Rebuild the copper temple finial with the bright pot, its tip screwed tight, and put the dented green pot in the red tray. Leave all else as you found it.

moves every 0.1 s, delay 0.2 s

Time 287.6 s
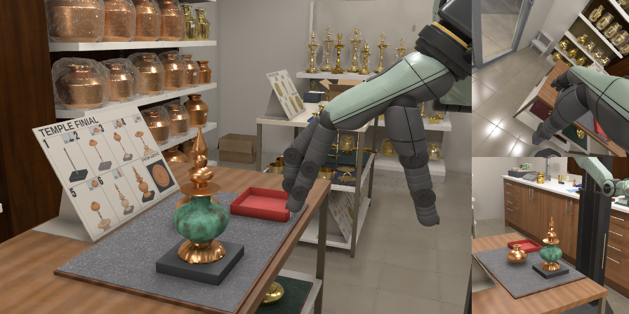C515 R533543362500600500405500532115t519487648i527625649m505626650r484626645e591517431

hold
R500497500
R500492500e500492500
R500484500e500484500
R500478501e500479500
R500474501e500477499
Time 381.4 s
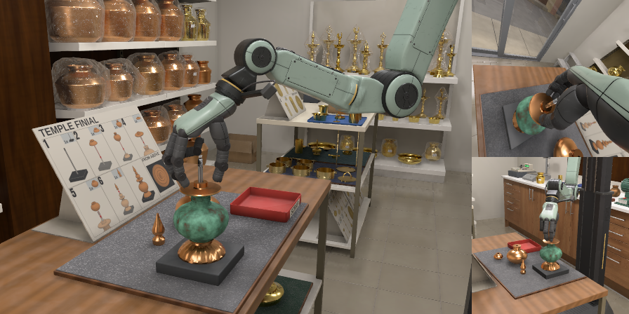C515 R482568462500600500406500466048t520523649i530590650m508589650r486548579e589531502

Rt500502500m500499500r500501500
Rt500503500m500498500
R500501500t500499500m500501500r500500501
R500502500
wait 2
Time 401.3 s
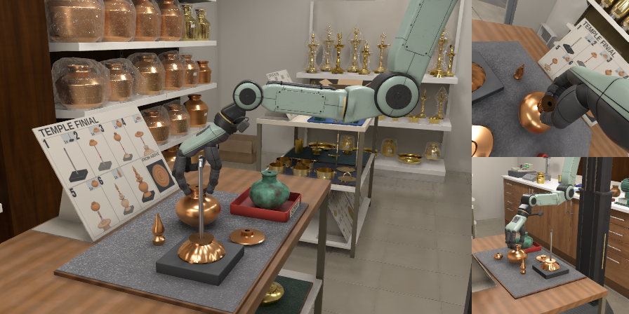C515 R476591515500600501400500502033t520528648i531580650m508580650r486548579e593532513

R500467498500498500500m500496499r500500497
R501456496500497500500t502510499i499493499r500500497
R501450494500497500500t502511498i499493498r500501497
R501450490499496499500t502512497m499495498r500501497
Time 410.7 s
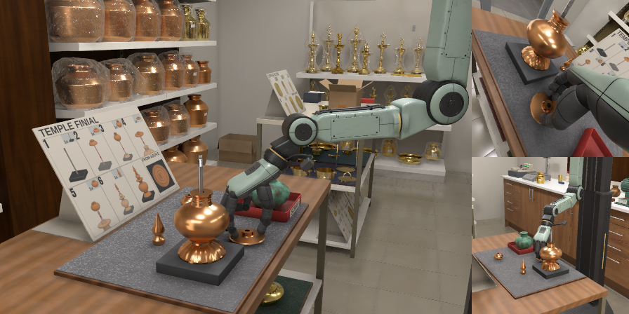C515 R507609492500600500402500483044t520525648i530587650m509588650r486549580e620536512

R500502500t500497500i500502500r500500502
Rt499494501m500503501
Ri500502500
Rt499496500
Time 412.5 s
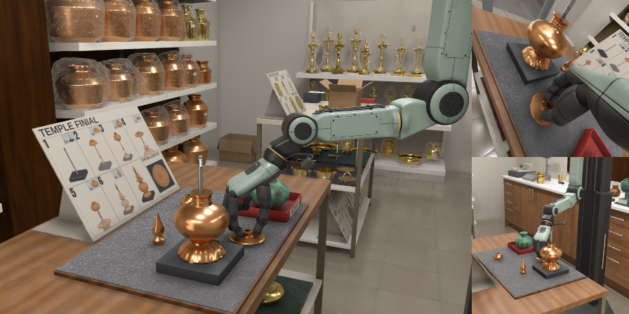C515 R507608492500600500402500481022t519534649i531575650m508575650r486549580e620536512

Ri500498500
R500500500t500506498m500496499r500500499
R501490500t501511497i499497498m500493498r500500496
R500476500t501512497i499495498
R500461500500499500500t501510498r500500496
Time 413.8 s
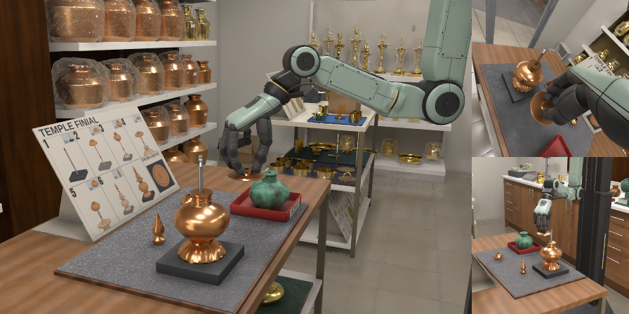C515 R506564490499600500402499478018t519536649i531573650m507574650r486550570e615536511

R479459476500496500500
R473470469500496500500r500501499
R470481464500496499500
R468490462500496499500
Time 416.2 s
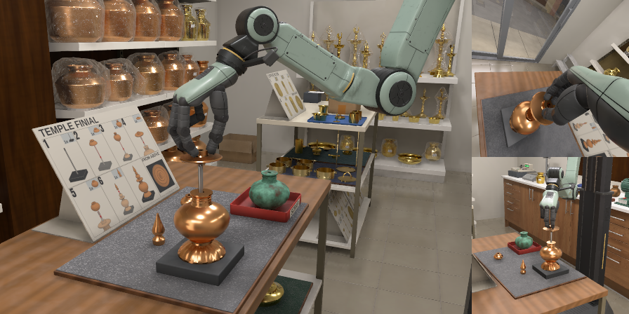C515 R483552462500600500406500466018t519536649i531573650m507574650r486552567e585529501

R500524500
R500531501
R500531501
R501525500
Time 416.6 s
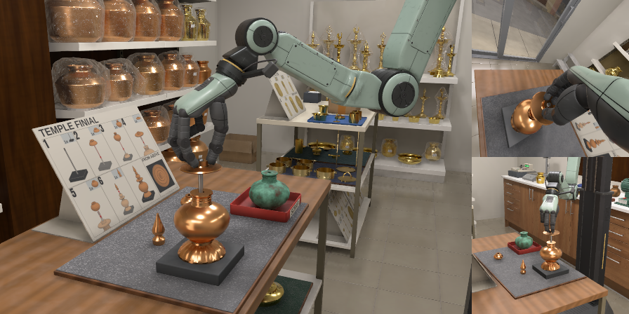C515 R482561462501600500406501466018t519536649i531573650m507574650r486552567e587530501

R501516500
R500506501
R500501501
hold
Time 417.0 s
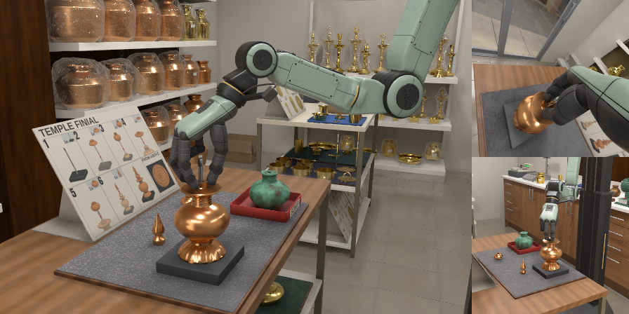C515 R483568462500600500406500466018t519536649i531573650m507574649r486552567e589531502

hold
R500501500t500506498i499497499m500497499
R500501500500501500500t500501500i500500501m500500501
R500501500500502500500t500499500i500501500m500501500
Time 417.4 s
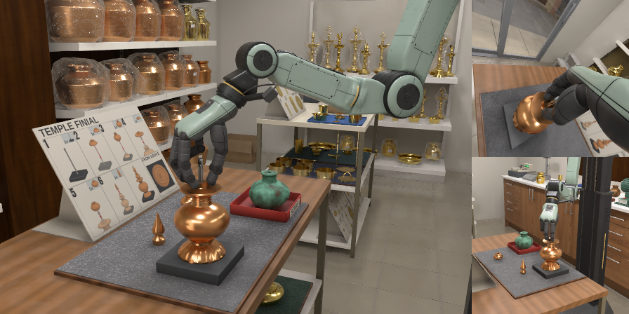C515 R483568462500600500406500466019t519536649i531573650m507574649r486552567e589531502

R500498500m500501500
R500488500500501500500t500499500i500501500m500501500
R500475501i500501500m500501500
R500464501t500496500i500506500m500505500r500499502
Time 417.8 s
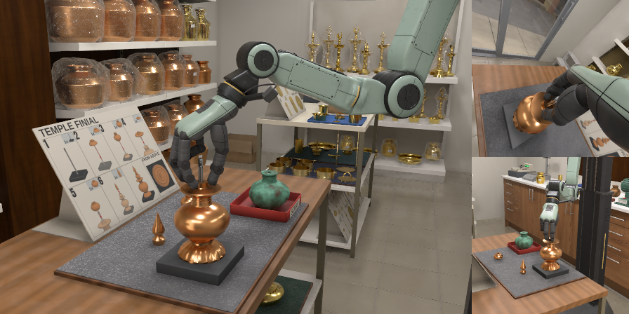C515 R483568462500600500405500468022t519535649i531575650m507576650r486552567e589531502

R499461504500501500500t500493500i500509500m500509500r500499506
R496473516500504499500t500490500i500511500m501511500r500499506
R494490529500506499500t500489500i500511500m501511500r500499507
R492505539500508500500t500489500i500511500m500511500r500499506
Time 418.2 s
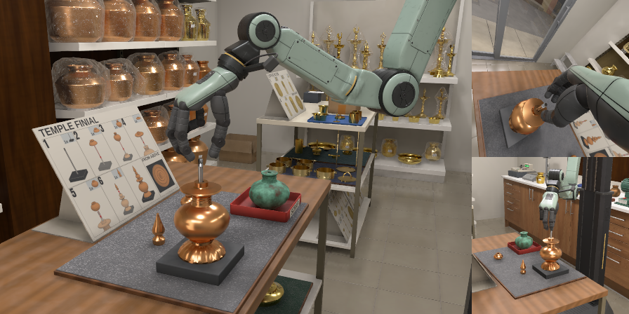C515 R482552466500600500404500471037t519528649i531584650m508584650r486550573e585529501

R492516546500509500500t500489500i500511500m500511500r500498505
R492522548500509500500t500492500i500509500m500508500r500499503
R492525546501508500500
R492526545501508500500
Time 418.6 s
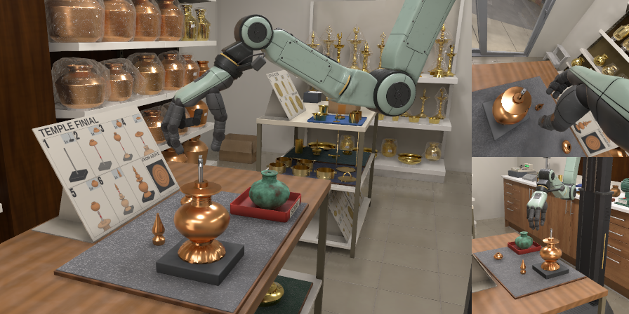C515 R479558485500600499401500484064t519515649i531598650m508598650r487548579e587530507

R492527545501508500500
R492527545501508501500
R493527544501508501500
R493528544501508500500
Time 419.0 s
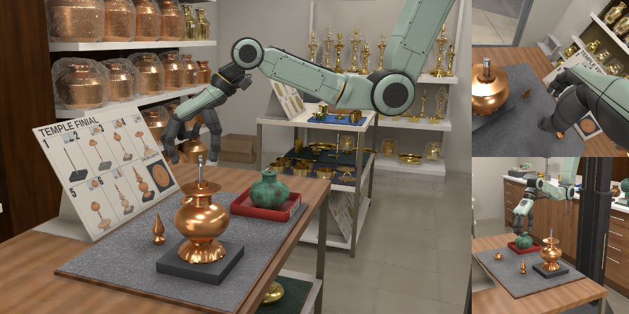C515 R475569505500600500400500496067t519513649i531600650m508599650r487548580e589531511

R492528544500508500500
R492528543500507501500
R492529543501507501500
R492531542501508501500
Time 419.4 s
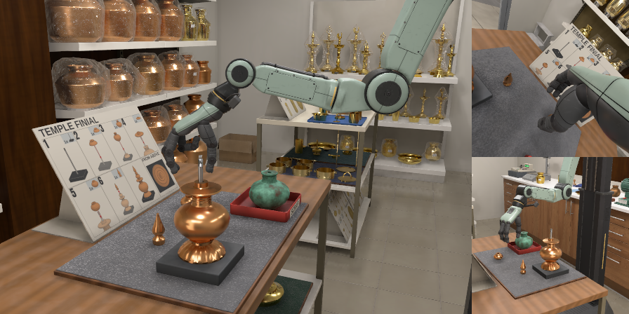C515 R472582524501600499400501507067t519513649i531600650m508599650r487548580e587530516

R493532538501508501500
R495529529501506501500
R497524519501504501500
R498513509
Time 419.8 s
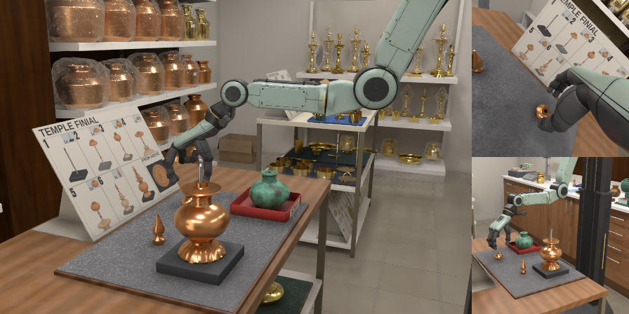C515 R469596541501600499402501518067t519513649i531600650m508599650r487548580e582528521

R499504501
R500500499
hold
R500501500
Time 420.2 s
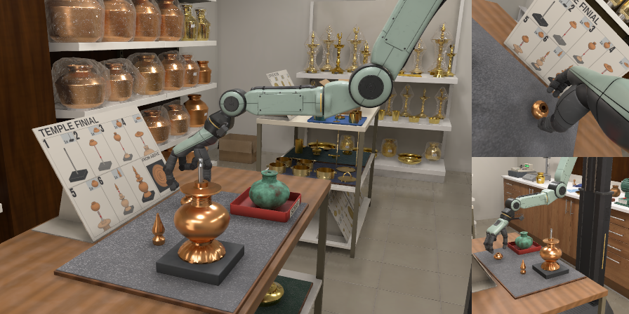C515 R468599543500600500402500520067t519513649i531600650m508599650r487548580e581528521

R500509499
R500516499
R500520499
R500520500
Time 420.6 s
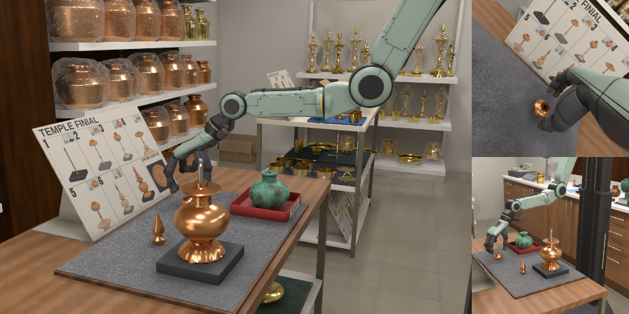C515 R468603543500600500402500520067t519513649i531600650m508599650r487548580e581528521

R501516500
R500510500
R500505500
hold
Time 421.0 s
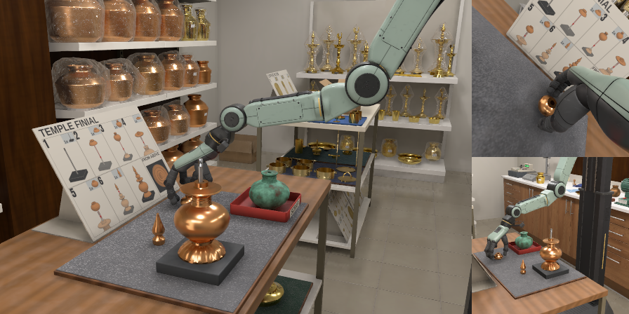C515 R468610543500600500402500520067t519513649i531600650m508599650r487548580e579527522

hold
Rt501504500i500498500m500498500
Rt501507500i500495500m500495500
Rm500495500
Rt500504500i500495500m500495500
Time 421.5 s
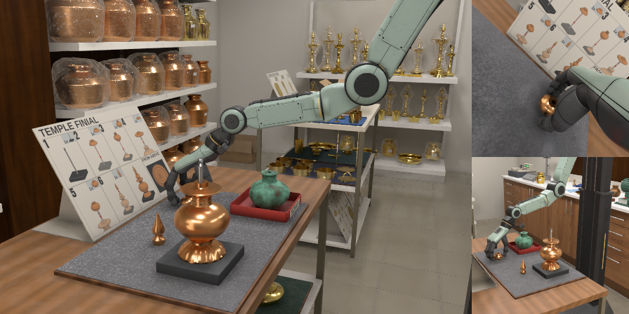C515 R468610543500600500402500520062t520517649i531598650m508597650r487548580e579527522

Rt500503500i500495500m500495500
Rt500503500i500495500m500495500
Rt500504500i500495500m500495500
Rt500504500i500495500m500495500
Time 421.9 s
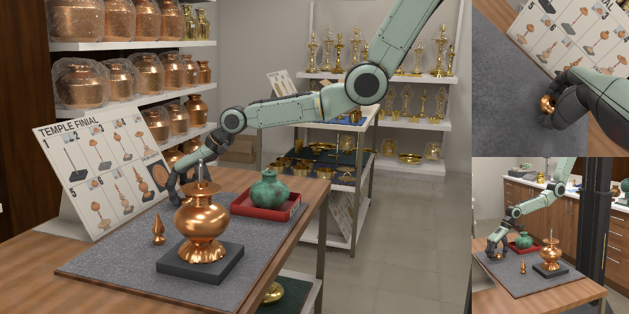C515 R468610543500600500402500520051t520521649i531591650m508591650r487548580e579527522

Rt499504500i500495500m500499500
Rt499499500i500498500
Rt500504499i499499500m500497499
Rt501508498i499497499m500495498r500500497
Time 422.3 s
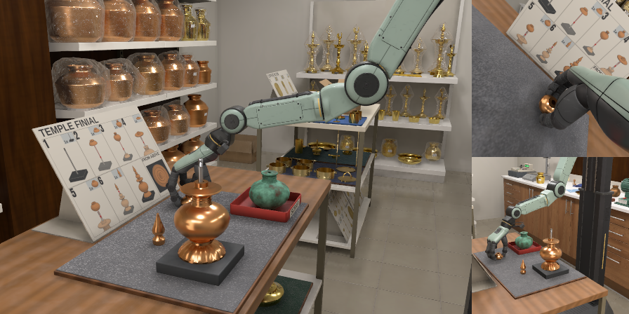C515 R468610543500600500402500520047t519522649i531587650m508589650r487548580e579527522

R500498500t501512498i499496499m500494498r500500496
R500488498
R501477494500499500500i500495499r500500497
R503468483500496500500r500500497
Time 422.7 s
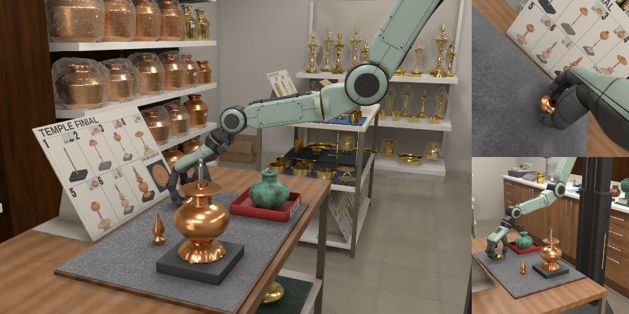C515 R468608542500600500402500520045t520524648i531587650m508588650r487548576e580527522

R505464472500494499500r500500497
R506465465500493499500r500501497
R507467462500493500500r500501497
R507468461500493500500
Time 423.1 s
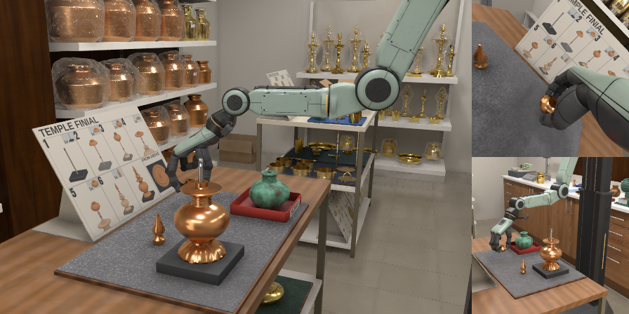C515 R470593531500600501401500512044t520524648i531587650m508588649r487549572e586530518

R507468461499493499500r500501497
R506467460499492499500
R506468460499492499500
R507468461499493499500r500502499
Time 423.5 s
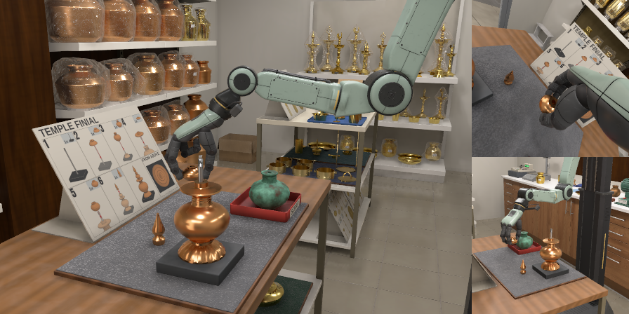C515 R473579514499600501400499501044t520524648i531587650m508588649r486550569e589531513

R507467461500493499500
R506467460500493499500
R506467460499493499500
R507468460499492499500
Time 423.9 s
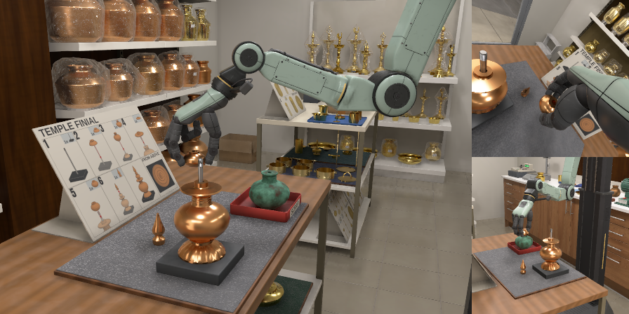C515 R476565497500600501400500491044t520524648i531587650m508588649r486552568e589531510

R507468459499492500500
R506470458499492500500
R507473458500492499500
R507481459500491499500
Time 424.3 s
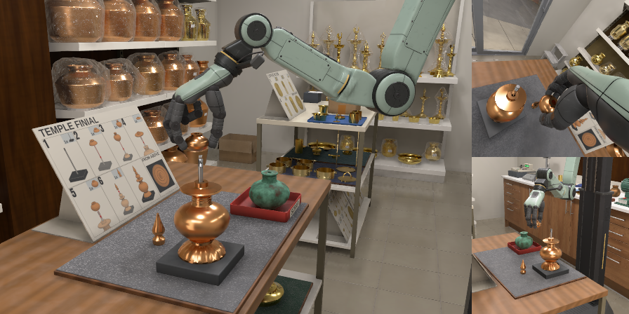C515 R480551479499600500402499479044t520524648i531587650m508588649r486552568e585530505

R506491462499491500500
R504507474499494500500
R502516486499496499500
R501513495
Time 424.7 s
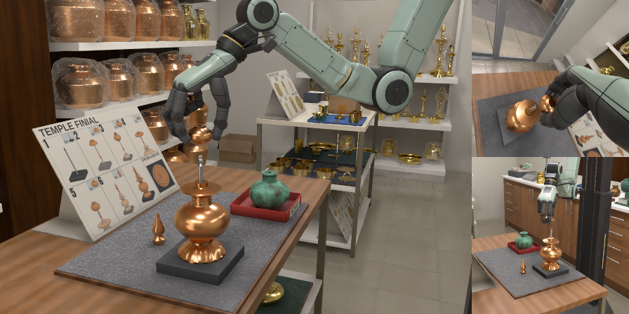C515 R482547463500600501405500468044t520524648i531587650m508588649r486552568e583528500

hold
R500500501500500501500
hold
hold
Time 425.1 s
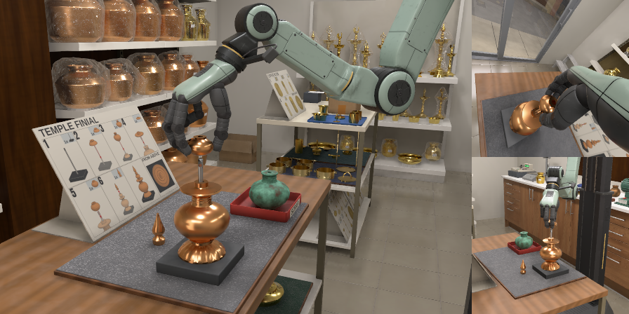C515 R482551462500600500406500466044t520524648i531587650m508588649r486552568e584529500

R501501500
R501503500
R500503500
R500503500
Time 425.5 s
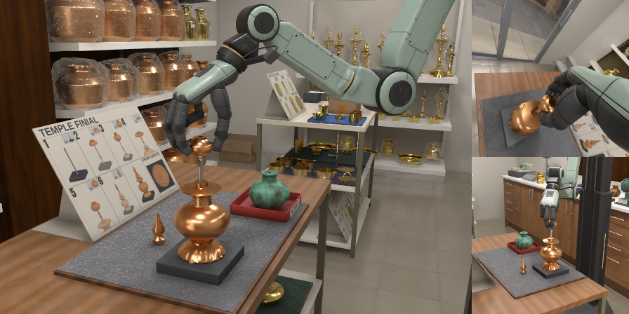C515 R483551462500600500406500466044t520524648i531587650m508588649r486552568e585529500

R500503500
R500504500
R500504500
R500503500
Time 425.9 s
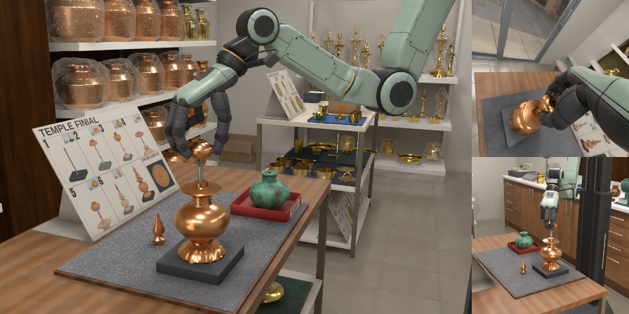C515 R483553462500600500406500466044t520524648i531587650m508588649r486552568e585529501

R500502500
hold
hold
hold
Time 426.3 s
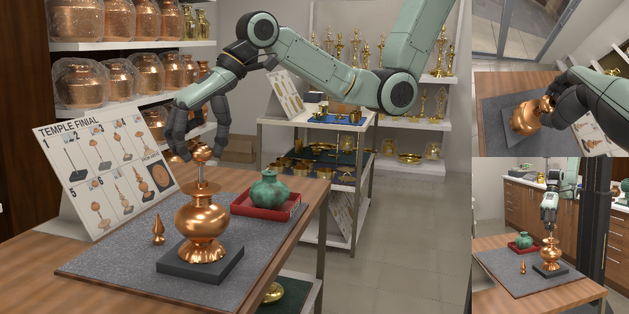C515 R483554462500600500406500466044t520524648i531587650m508588649r486552568e585529501

R501507500
R501516500
R500520500
R500520500
R500516501
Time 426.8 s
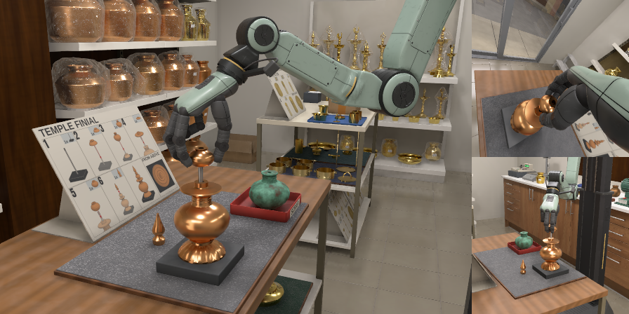C515 R483559462500600500406500466044t520524648i531587650m508588649r486552568e587530501

R500511501
R500504500
hold
hold
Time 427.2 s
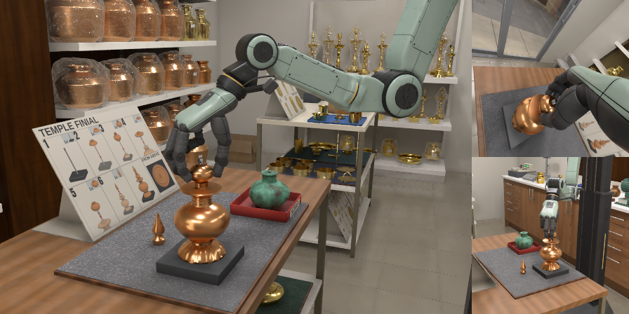C515 R483565462500600500406500466044t520524648i531587650m508588649r486552568e589530502

R500500500
Rt501508499i499497500m500496500
Rt500503500i500499500m500499500
R500500500500499500500t500499500i500501500m500501500
R500500500500498500500
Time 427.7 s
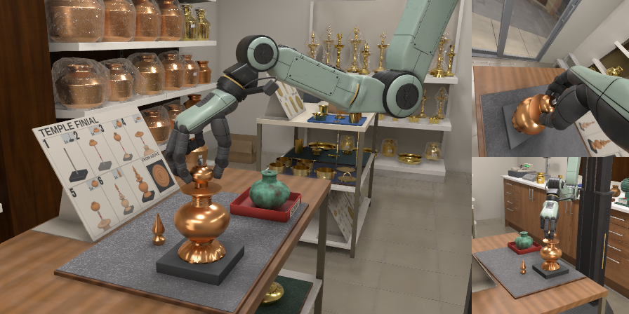C515 R483565462500600500406500466045t520524649i531587650m508588650r486552568e589530502

R500498500500498500500t500499500i500501500m500501500
R500489500t500499500i500501500m500501500
R500478500t500497500i500503500m500503500
R499470501500499500500t500494500i500507500m500507500r500498503
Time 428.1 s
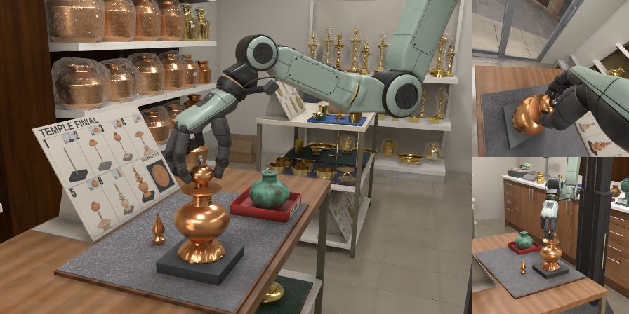C515 R483564462500600500407500464048t520522649i531588650m508590650r486552568e588530502

R496470504500498499500t500493500i500508500m500507500r500497507
R486481512500497499500r500497508
R477495520500496500500t500498500r500499507
R471508526500495500500i499501500r500499505
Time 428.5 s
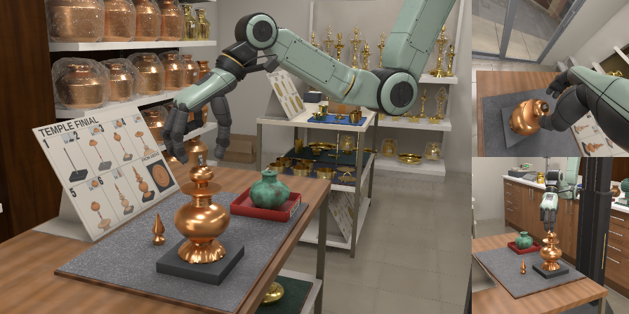C515 R481552463500600500408500462062t520516649i531596650m508597650r487549573e582528501

R468516529500494500500
R469523528500494500500r500500502
R472529525500495500500
R476535522500495501500
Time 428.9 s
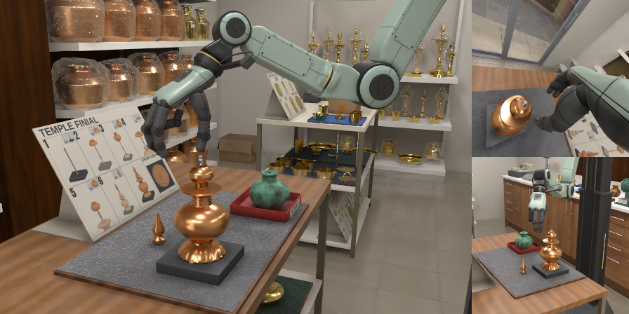C515 R468557475500600500411500454064t520514649i530597650m508598650r487548579e573524505

R480540518500495501500
R485544513500496501500
R490545509500497501500
R495541505500497501500
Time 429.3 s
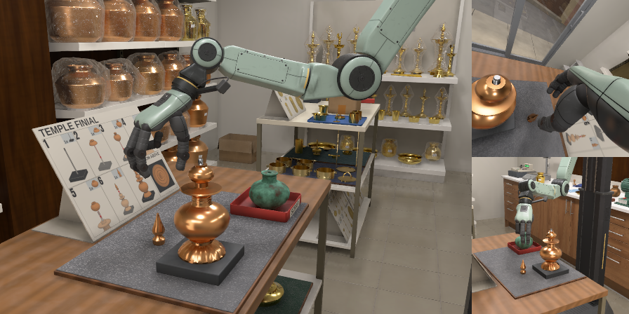C515 R458573484501600500415501447064t520514649i530597650m508598650r487549580e565520509

R498532502
R500518501
hold
R501501500500500501500
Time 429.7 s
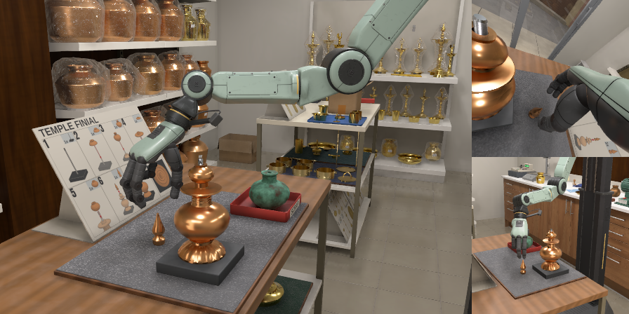C515 R456589486501600500417501444064t520514649i530597650m508598650r487549580e563518510

hold
R500502500t500502500i500498500m500498500
R500512499t500505500i500495500m500495500
R500524499t500505500m500495500
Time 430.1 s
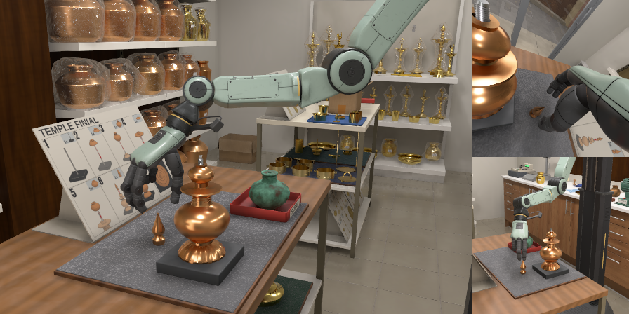C515 R456589486500600500417500444064t520515649i530597650m508598650r487549580e563518510

R500531500t500505500i500495500m500495500
R500532500t500504500i500495500m500495500
R500526500t500504500m500496500
R500516500t500504500i500497500
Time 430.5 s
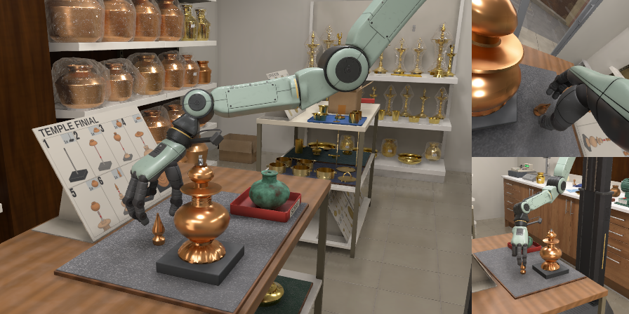C515 R456600486501600500417501444052t520520649i530591650m508591650r487549580e559515510

R500507500m500498500r500500499
Rt499500500m500499500r500499500
Rt500501500r500500501
Rr500500501
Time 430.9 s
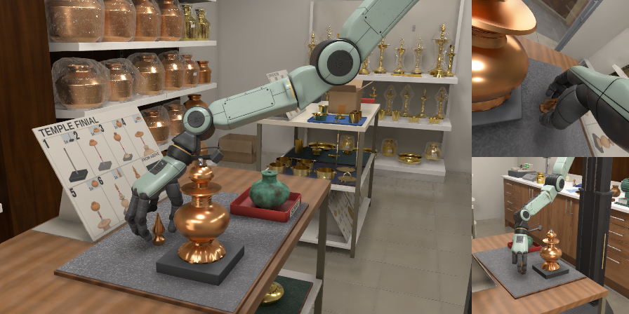C515 R456607486500600500417500444044t520524649i530588650m508588650r487549579e556513509

Rt500502500i500499500m500498500
Rt500505500i500495500m500495500
Rt500505500m500495500
Rt500505500i500495500m500495500
Rt500504500i500495500m500495500
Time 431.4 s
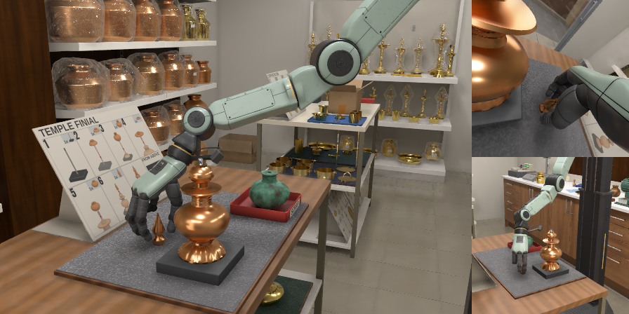C515 R456607486500600500417500444040t520526649i530586650m508585650r487548580e556514509

Rt500504500i500495500m500495500
Rt500504500i500495500m500495500
Rt500505500i500495500m500495500
Rt500505500i500495500m500495500
